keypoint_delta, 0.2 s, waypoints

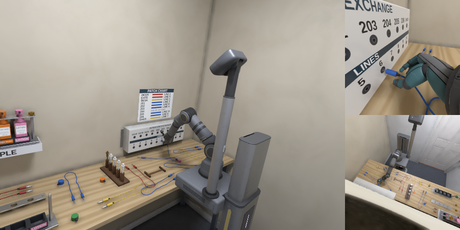R 18 675 1550, -48 71 52, 74 0 67, 14, tips 13 21 104, 13 59 106, 5 36 62. Base. Camera 777, 3 26 96, 99 -11 0

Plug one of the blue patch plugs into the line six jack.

R500500500506500505494500494t500505500i500494500m500500499 B501499500
